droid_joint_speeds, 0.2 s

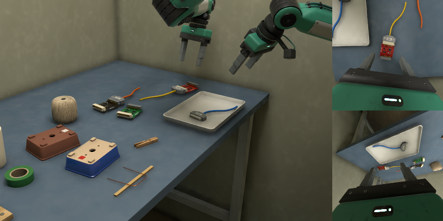R joints 27 -4 -83 101 3 -84 49, 349 232 174, 42 35 -84, -64 77 0, 74. L joints 41 30 -48 69 42 -99 -25, 623 344 115, -17 20 -97, 76 65 0, 74. Torso joints 858. Camera -671 555 493, 91 -9 -41, -9 -100 2

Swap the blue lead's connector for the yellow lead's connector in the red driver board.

done
